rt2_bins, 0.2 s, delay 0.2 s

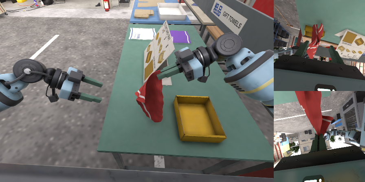R 477 -62 1110, -16 89 -42, -99 -17 0, 3. L 451 167 1037, 15 -80 -58, 98 18 0, 69. Base. Camera 144 4 1395, 66 3 -75, 5 -100 0

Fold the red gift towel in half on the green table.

0 130 128 128 129 128 124 243 129 126 128 128 126 130 95 128 128 128
